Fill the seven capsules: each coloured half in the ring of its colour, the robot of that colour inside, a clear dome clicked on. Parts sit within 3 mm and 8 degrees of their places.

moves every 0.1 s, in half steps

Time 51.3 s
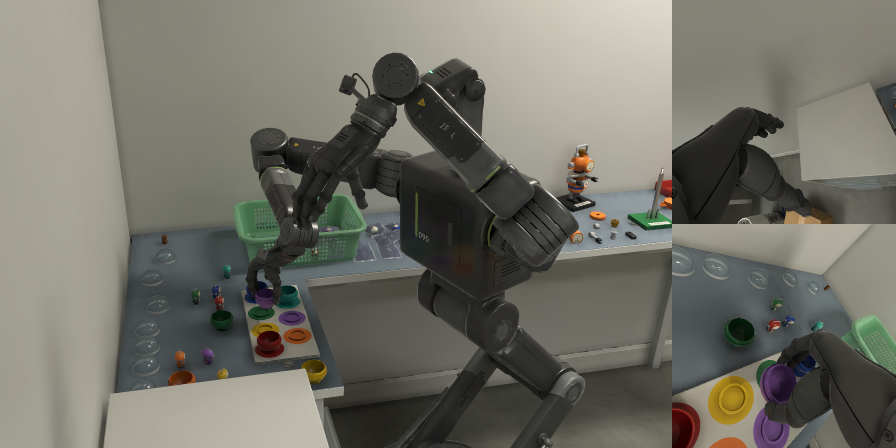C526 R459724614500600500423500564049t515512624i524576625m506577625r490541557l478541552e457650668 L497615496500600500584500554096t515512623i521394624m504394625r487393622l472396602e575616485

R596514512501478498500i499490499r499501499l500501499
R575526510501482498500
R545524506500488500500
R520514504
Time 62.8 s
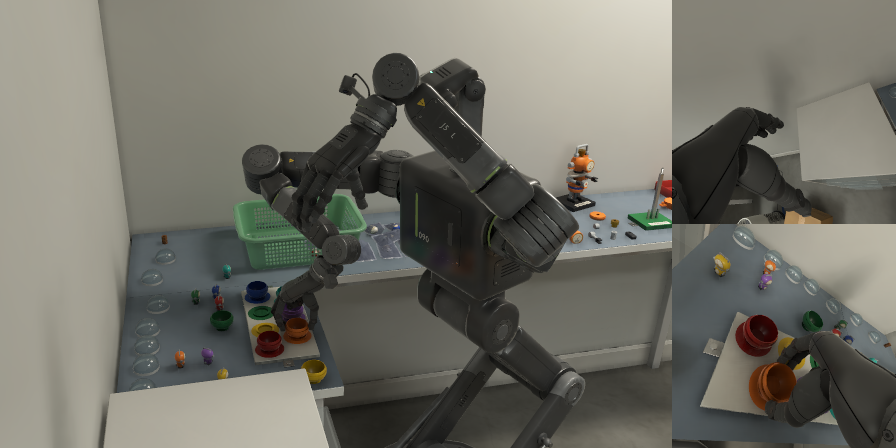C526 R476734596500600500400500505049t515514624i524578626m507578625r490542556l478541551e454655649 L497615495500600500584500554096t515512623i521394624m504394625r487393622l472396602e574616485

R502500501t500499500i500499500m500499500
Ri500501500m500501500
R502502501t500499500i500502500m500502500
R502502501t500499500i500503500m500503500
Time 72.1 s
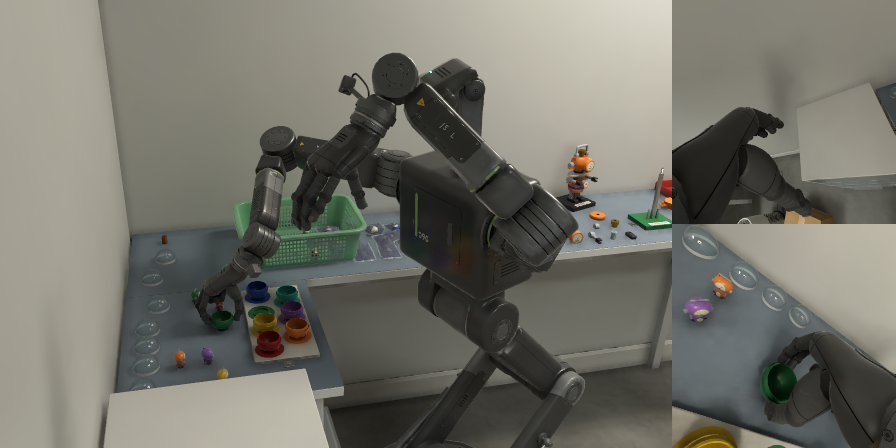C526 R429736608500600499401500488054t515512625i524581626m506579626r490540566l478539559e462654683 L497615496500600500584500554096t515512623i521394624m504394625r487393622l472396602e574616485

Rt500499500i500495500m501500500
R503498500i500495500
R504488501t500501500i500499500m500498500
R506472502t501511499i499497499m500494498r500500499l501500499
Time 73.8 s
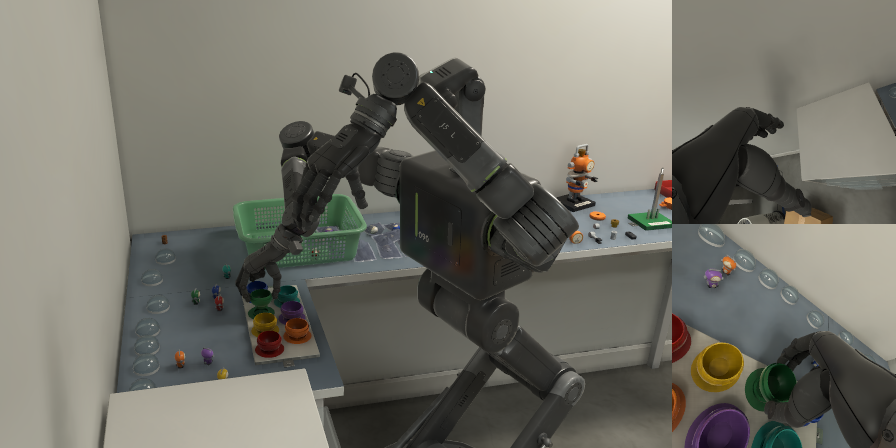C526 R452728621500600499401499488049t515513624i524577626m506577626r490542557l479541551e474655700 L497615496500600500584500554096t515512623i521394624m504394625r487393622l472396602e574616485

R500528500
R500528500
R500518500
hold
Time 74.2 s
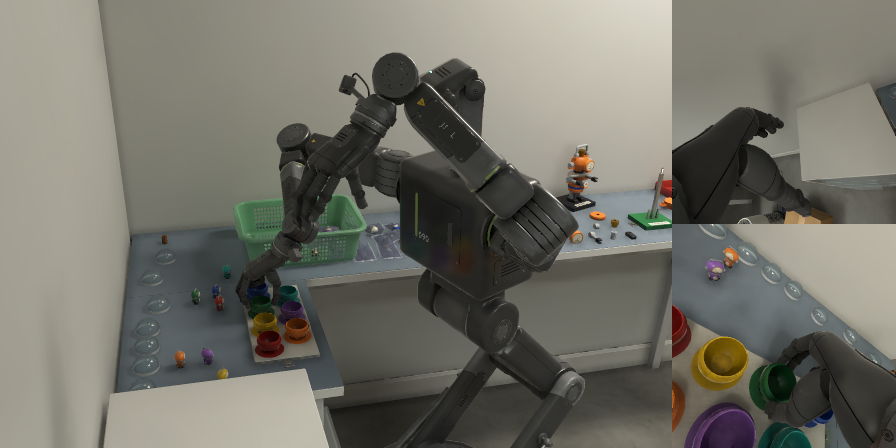C526 R452733621500600499401499488049t515513624i524577626m506577625r490542556l478542551e473657699 L497615496500600500584500554096t515512623i521394624m504394625r487393622l472396602e574616485

hold
hold
hold
hold
R501500498t500511499i500495499m500494499
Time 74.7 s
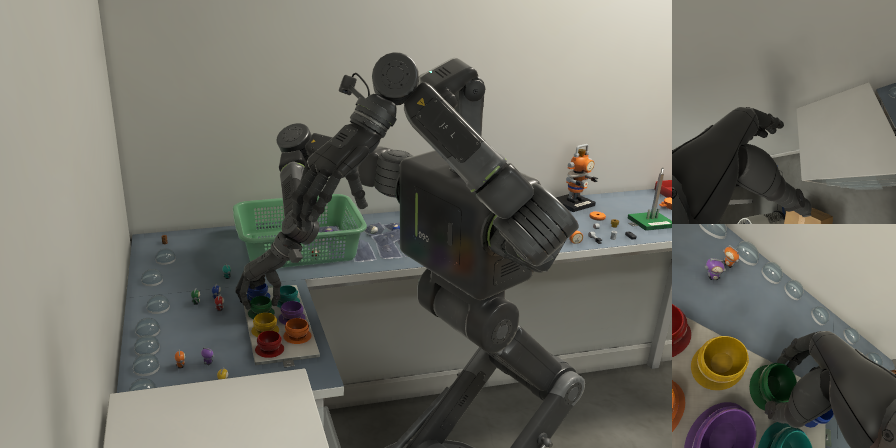C526 R452733621500600499401500488049t515513624i524577626m506577625r490542556l478542551e473657699 L497615496500600500584500554096t515512623i521394624m504394625r487393622l472396602e574616485

Rt501500500i500499500m500499500
R503500500t500499500i500501500m500501500
R503500500t500499500i500502500m500502500
R503502500t500499500i500503500m500502500
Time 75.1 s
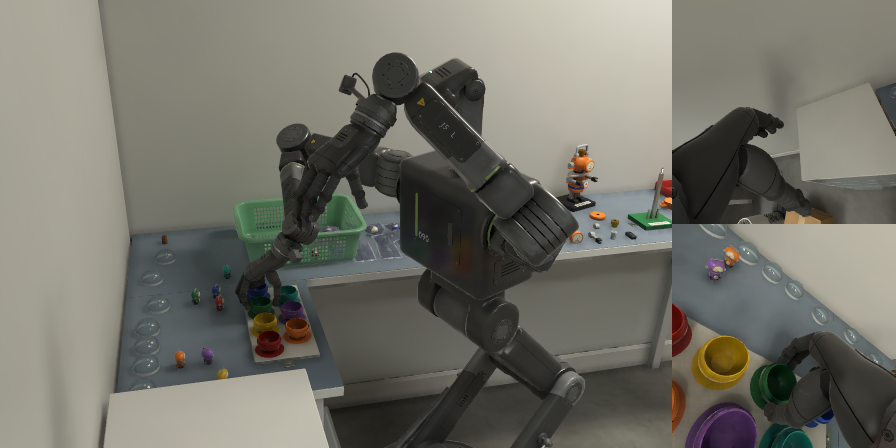C526 R452734621500600499401499488053t515511624i524579626m506579626r490542556l478542551e473657698 L497615496500600500584500554096t515512623i521394624m504394625r487393622l472396602e574616485

R501500498t500498500i500503500m500503500
R500484503t500497500i500503500m500503500
R498466506502502501500t500498500i500503500m500504500r500500501l500500501
R496462507502512501500t500501500r500500502l500499503
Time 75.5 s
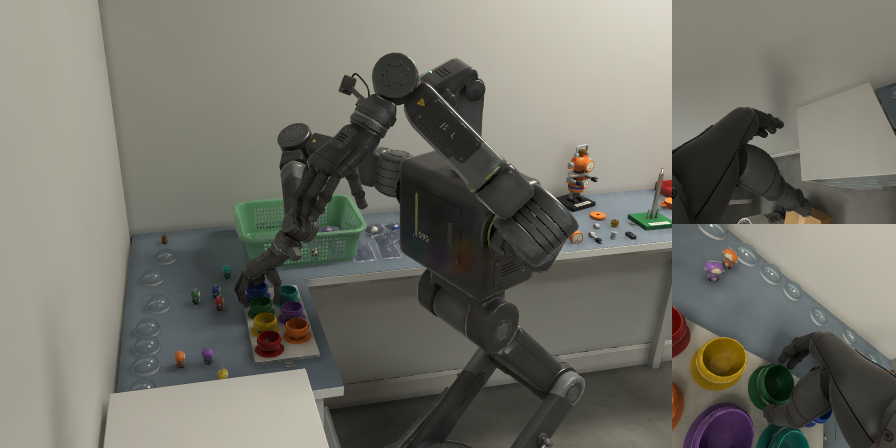C526 R452732621500600499401499488058t515509624i524582626m506582626r490542556l478542551e474656700 L497615496500600500584500554096t515512623i521394624m504394625r487393622l472396602e574616485

R495470509500524503500m500501500r500498506l501497504
R497480510499532502500r500499504l501498505
R497484510500538503500l500499503
R495486509500540503500r500500502l500500502
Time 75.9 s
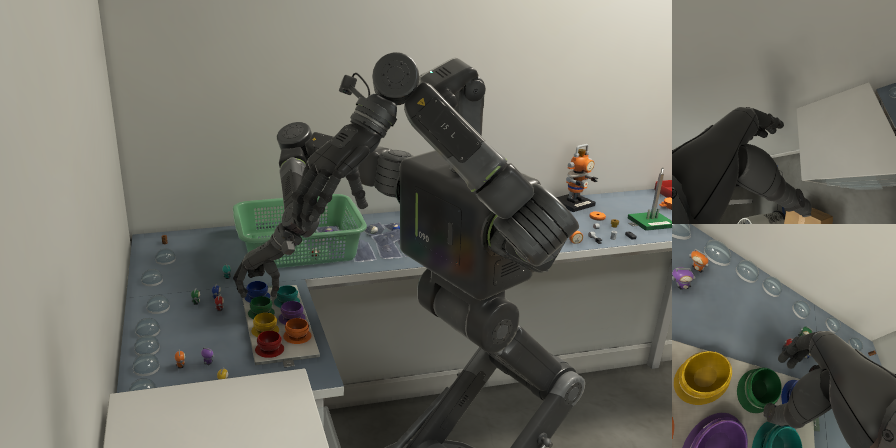C526 R450727624498600499400498508059t515510624i524583626m506583626r490541561l478539556e472655697 L497615496500600500584500554096t515512623i521394624m504394625r487393622l472396602e574616485

R494490511499542504500l500500502
R494492513499542504500r500500502l501500502
R494492513499540504500r500500502
R494492513500540503500r500500502l501500502
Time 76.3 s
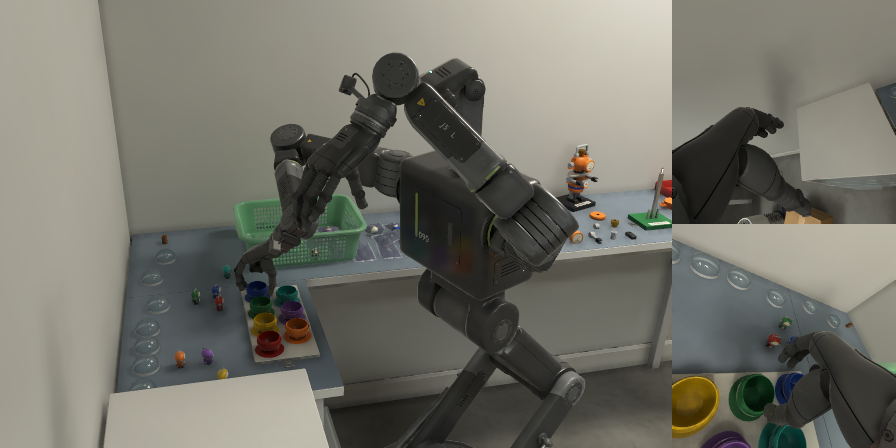C526 R449725626495600500407496536058t515510624i524583626m506583626r490541564l479539558e468655692 L497615496500600500584500554096t515512623i521394624m504394625r487393622l472396602e574616485

R494494513500540503500r500500502
R494496513500540503500
R494496513499540504500r500499501
R493496515499540504500e488496474
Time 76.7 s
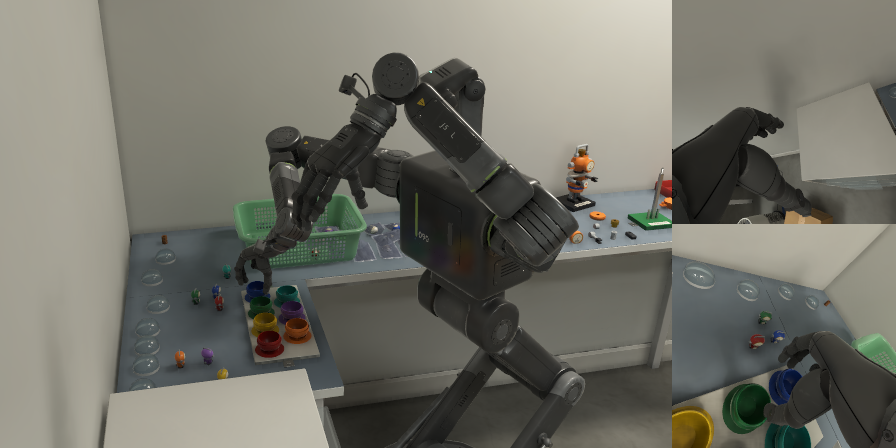C526 R447725629493600501420494560058t515510624i524583626m506583626r490541566l479539559e465656688 L497615496500600500584500554096t515512623i521394624m504394625r487393622l472396602e574616485

R494496516500540503500
R493496515500540503500
R494498516500542503500
R493498515499540504500
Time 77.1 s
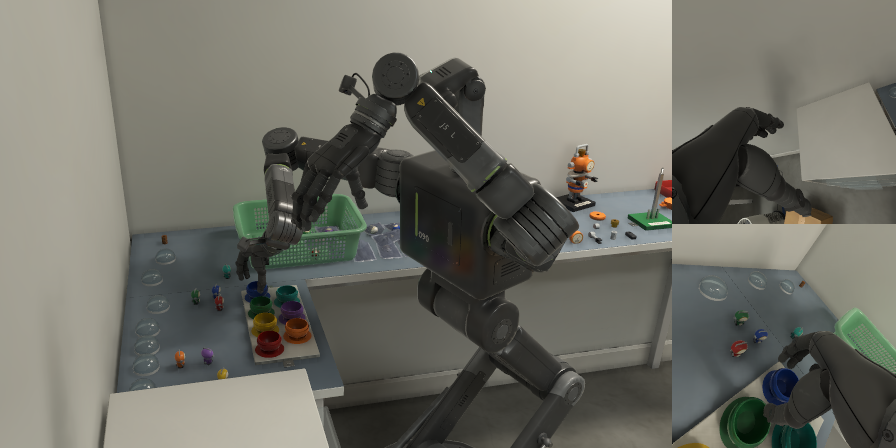C526 R446724632491600503440493580058t515510624i524583626m506583626r490540566l479539559e463655684 L497615496500600500584500554096t515512623i521394624m504394625r487393622l472396602e575616485

R492498516499540504500
R492498516499540504500e493488486
R492498516499540504500e493484484
R492498516501540506500e493486484
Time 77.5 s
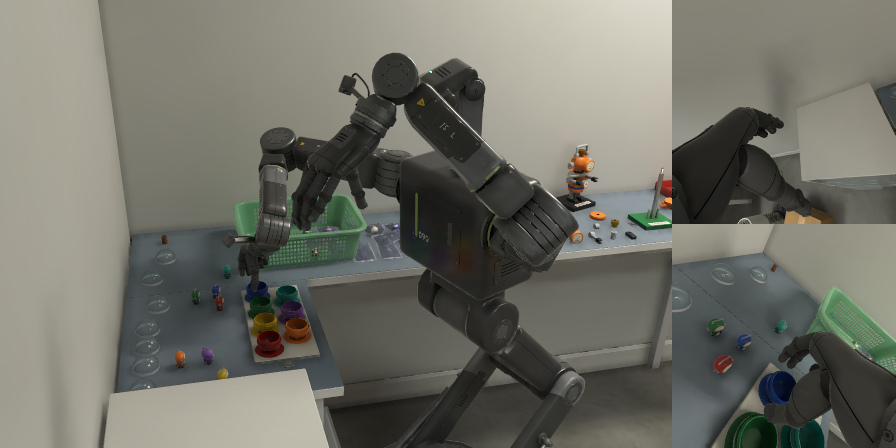C526 R443724635489599504464492593058t515510624i524583626m506583626r490540566l479539559e462654682 L497615496500600500584500554096t515512623i521394624m504394625r487393622l472396602e574616485

R493498518500540503500e496488492
R492496519500540503500e496488489
R490496518499540504500
R492500519499540504500
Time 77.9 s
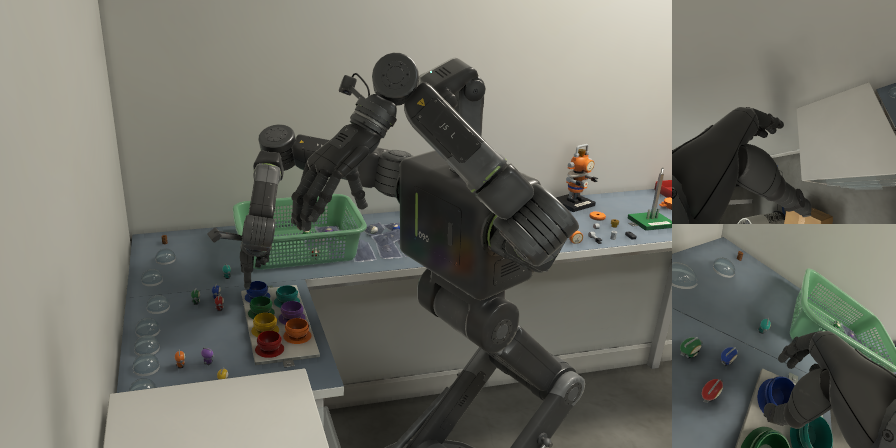C526 R441725639488599508491491599058t515510624i524583626m506583626r490540566l479539559e461652680 L497615496500600500584500554096t515512623i521394624m504394625r487393622l472396602e574616485

R490496518499542504500
R491498521500540503500
R491498521500540503500e500488497
R491498521499540504500e500486497
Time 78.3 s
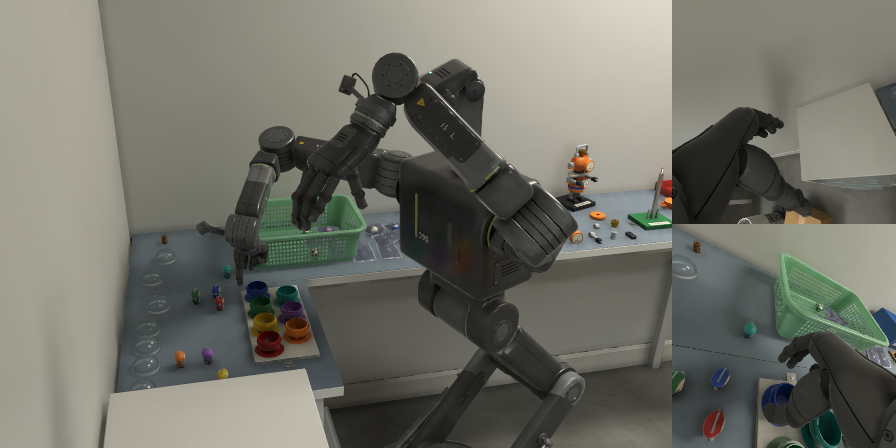C526 R439725642489599510516492598058t515510624i524583626m506583626r490540566l479539559e461652680 L497615496500600500584500554096t515512623i521394624m504394625r487393622l472396602e574616485

R489496522499540504500
R491500524499540504500
R488496524499540504500
R488498524499540504500
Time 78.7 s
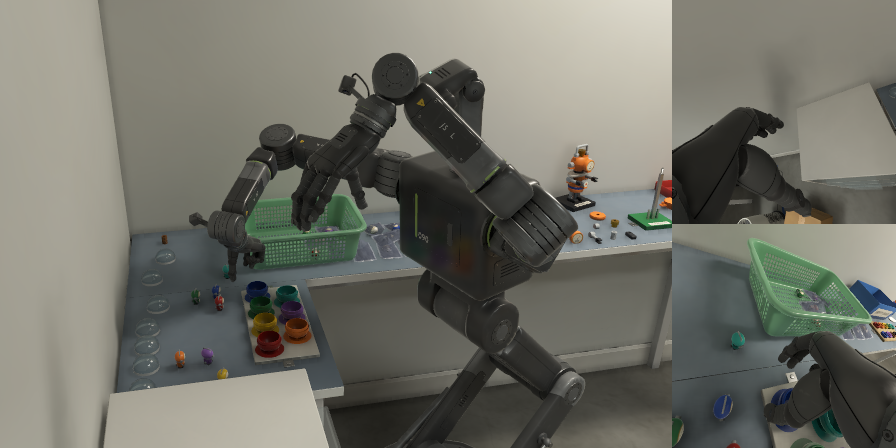C526 R437725647489599513546494589058t515510624i524583626m506583626r490540566l479539559e462652681 L497615496500600500584500554096t515512623i521394624m504394625r487393622l472396602e574616485

R487498525499540504500
R487498525499540504500
R485498527499540504500
R484496531499542504500
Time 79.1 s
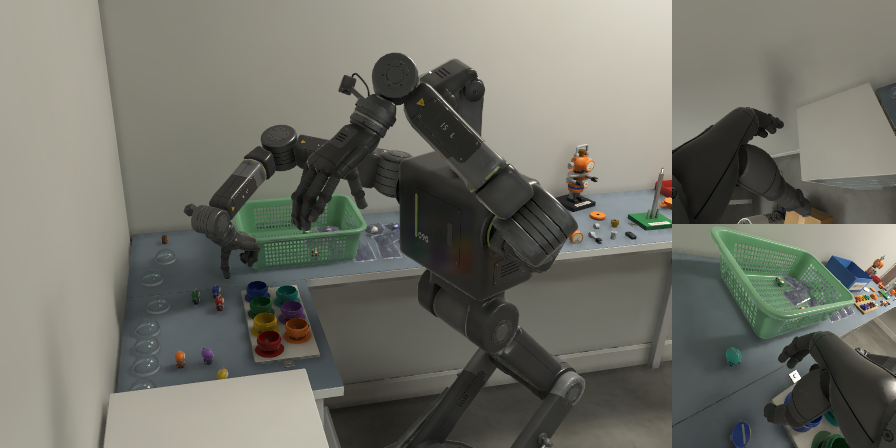C526 R433725653490598515569496573058t515510624i524583626m506583626r490540566l479539559e463653683 L497615496500600500584500554096t515512623i521394624m504394625r487393622l472396602e574616485

R483496533499540504500
R482498534499540504500
R480498540499540504500
R476502548499540504500
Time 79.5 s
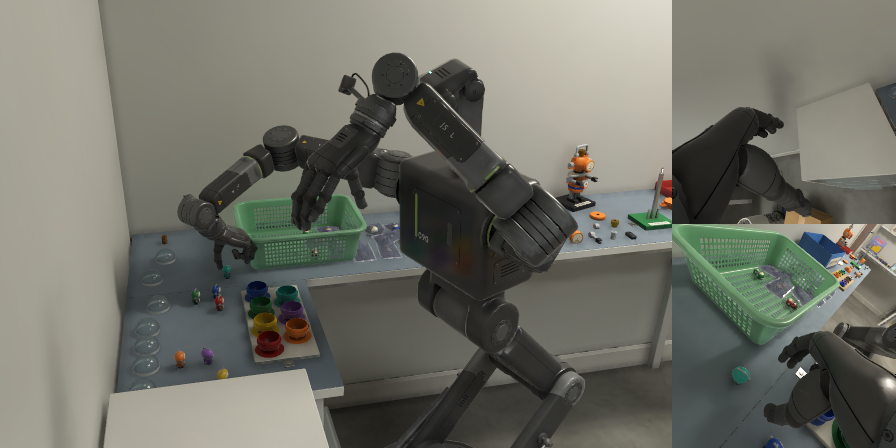C526 R429725660492598517586498551058t515510624i524583626m506583626r490540566l479539559e464654686 L497615496500600500584500554096t515512623i521394624m504394625r487393622l472396602e574616485

R472506552499538504500
R473518548500530503500e498506499
R481526539500520503500e497506495
R489522522
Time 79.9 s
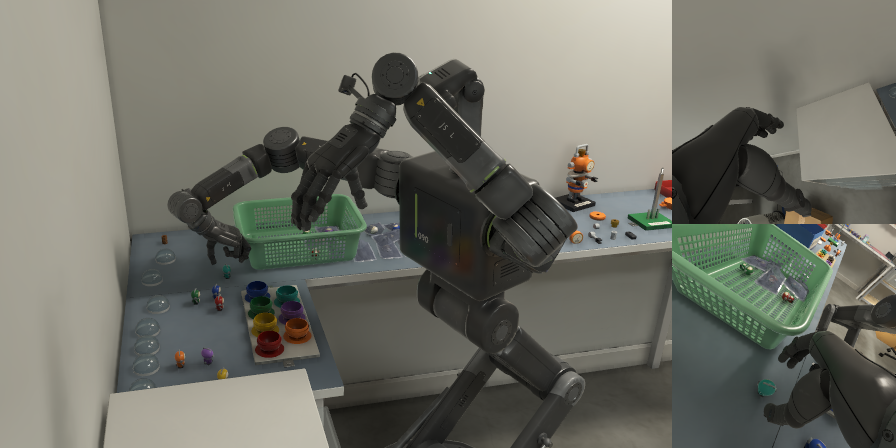C526 R424728669494598518595500531058t515510624i524583626m506583626r490540566l479539559e464655686 L497615496500600500584500554096t515512623i521394624m504394625r487393622l472396602e574616485

hold
R503500500502500501500
hold
hold
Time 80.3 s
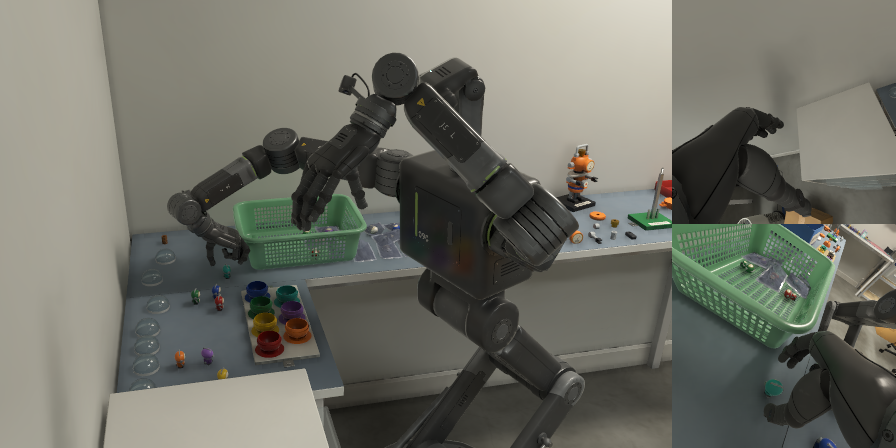C526 R423730670494598519595500530058t515510624i524583626m506583626r490540566l479539559e464656686 L497615496500600500584500554096t515512623i521394624m504394625r487393622l472396602e575616485

R501502498t500505500i500495500m500495500
R503506497
R504510498500502500500t500505500m500495500
R504512498t500504500i500495500m500495500
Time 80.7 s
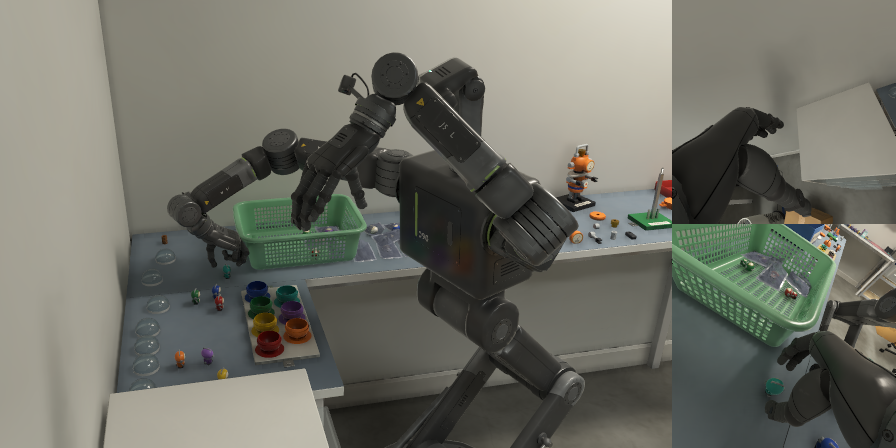C526 R423731670494598519595500530050t515514624i524579626m506579626r490540566l479539559e464656685 L497615496500600500584500554096t515512623i521394624m504394625r487393622l472396602e575616485

R503514500t500504500
R503516500t500504499m500497499
R503514500t500501500m501500500
R503512500t500501500
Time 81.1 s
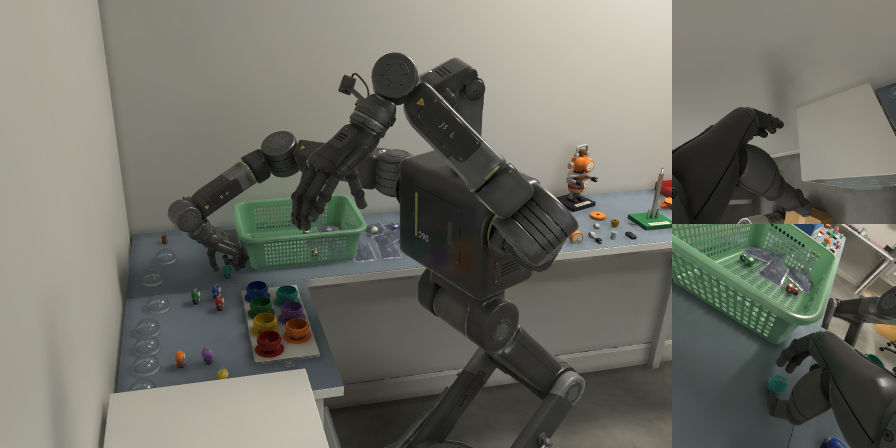C526 R423735670494598519596500529041t515518624i524575626m506575625r490540566l479539559e463658684 L497615496500600500584500554096t515512623i521394624m504394625r487393622l472396602e575616485

R503506500
hold
hold
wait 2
Rt500502500i500496500m500496500
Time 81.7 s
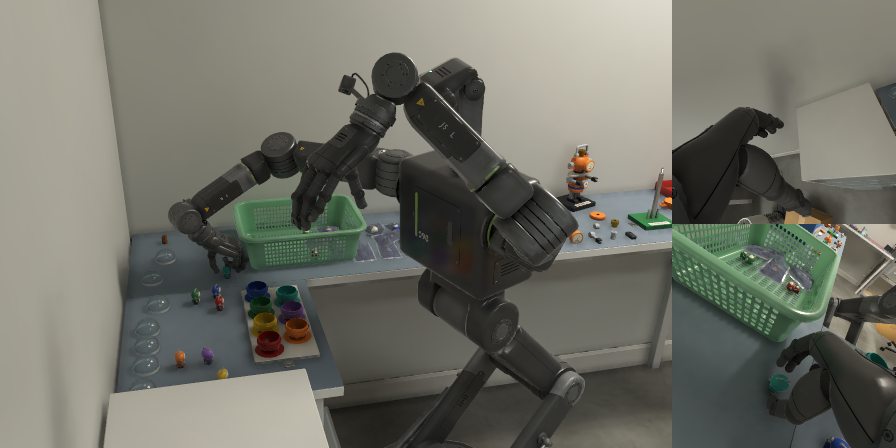C526 R423736670494598519596500529042t515518624i524575626m507576626r490540566l479539559e463658684 L497615496500600500584500554096t515512623i521394624m504394625r487393622l472396602e575616485

Rt500505500i500494500m500494500
Ri500494500
Rt500504500i500494500m500494500
Rt500504500i500494500m500494500
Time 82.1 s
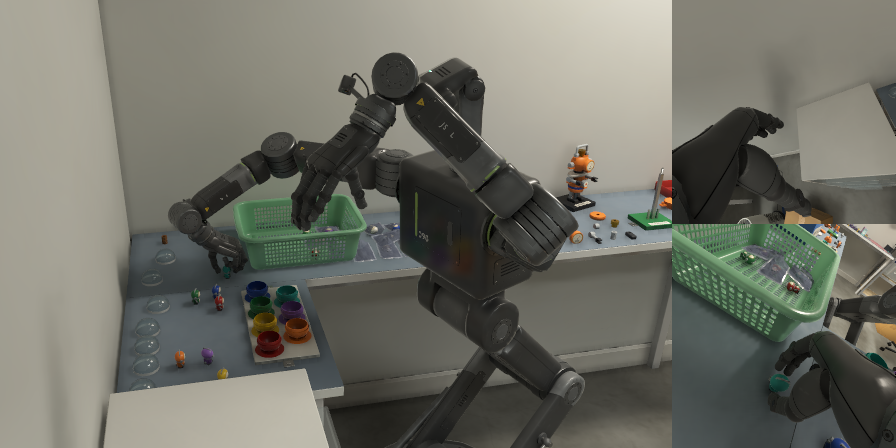C526 R423736670494598519596500529031t515523624i524568626m507569626r490540566l479539559e463658684 L497615496500600500584500554096t515512623i521394624m504394625r487393622l472396602e575616485

Rt500504500i500494500m500494500
Rt500504500i500494500m500494500
Rt500504500i500494500m500494500
Rt500505500i500494500m500494500
